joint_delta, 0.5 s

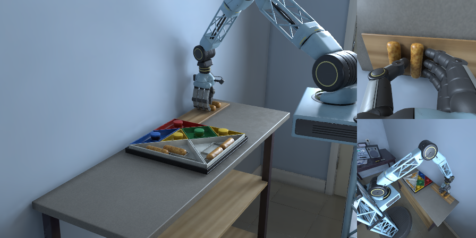R joints 30 52 -2 89 -7 37 -106, 687 -417 38, -2 -11 -99, 17 98 -11, 37, tips 0 -31 176, 30 29 178, 0 29 179, -30 29 178. Torso joints 595. Camera -6 1749 805, 34 -87 -35, -93 -36 0

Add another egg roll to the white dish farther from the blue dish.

R500501500501500497500484t500510500i500490500m500490500r500492500
